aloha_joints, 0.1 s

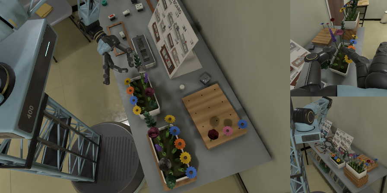R joints -58 84 22 106 105 -87 116, 324 310 232, 65 -67 -37, -75 -63 -19, 13, tips 0 -19 176, 30 122 159, 0 17 178, -30 124 157. Torso joints 886. Camera 568 -251 1094, -16 42 -90, 99 4 -16
[-1.011, 1.459, 0.393, 1.847, 1.831, -1.526, 2.032, 0.08, 0.000, -0.019, 0.176, 0.030, 0.122, 0.159, 0.000, 0.017, 0.178, -0.030, 0.124, 0.157, 0.886]

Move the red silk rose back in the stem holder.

[-0.907, 1.378, 0.376, 1.898, 1.838, -1.496, 1.974, 0.08, 0.000, -0.019, 0.175, 0.030, 0.126, 0.156, 0.000, 0.017, 0.178, -0.030, 0.124, 0.157, 0.886]
